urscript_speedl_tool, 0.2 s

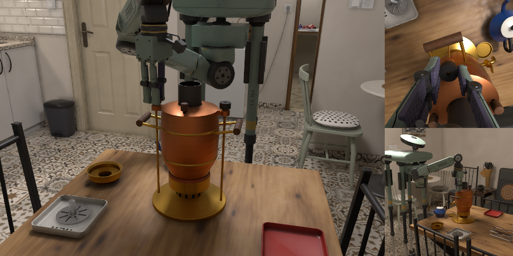R -89 227 833, 0 100 0, 51 0 86, 26. Base. Camera 522, 0 35 94, 100 -1 0

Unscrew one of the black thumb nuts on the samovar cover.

speedl(in_tool([0.000, 0.000, 0.000, -0.01, 0.00, -2.25]), a=5)
rq_move(215)
set_base([0.000, 0.000, 0.00])
